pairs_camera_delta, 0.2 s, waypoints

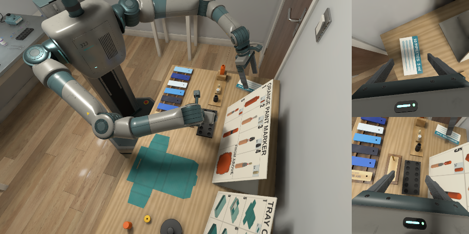R 137 -5 900, 30 1 95, 94 19 -30, 108. L 419 -215 1030, 44 66 61, -55 74 -39, 119. Base. Camera 867, -10 -53 -84

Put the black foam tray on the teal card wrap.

R: position x=+19 y=+8 z=+24 rotation rx=-6.1 ry=-4.9 rz=+1.4 grip=-4 | L: position x=+0 y=+0 z=+0 | base forward=+0 left=+0 turn_left=+0.0
